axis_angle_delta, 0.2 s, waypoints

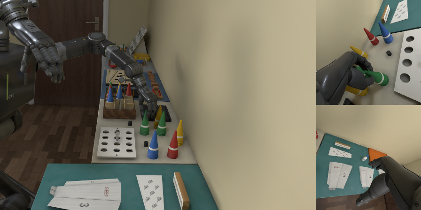R 401 -321 434, 0 0 -100, 99 -15 0, 96, tips 15 -12 123, 21 106 124, 4 106 125, -13 107 122, -28 104 102. L 595 245 103, 4 -2 -100, -87 50 -5, 14, tips 15 -31 124, 24 -61 126, 6 -59 126, -10 -40 66, -21 -39 60. Base. Camera 819 -1018 680, -12 92 -38, 98 17 10

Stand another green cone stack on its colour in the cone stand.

right position: 0.0 0.0 0.0
left position: 0.0 0.0 0.0; gripper: 1.1; thumb: 0.0 -0.2 -0.1; index: 0.0 0.1 -0.1; middle: 0.0 0.1 -0.1; ring: 0.0 0.0 0.0; little: 0.0 0.0 0.0
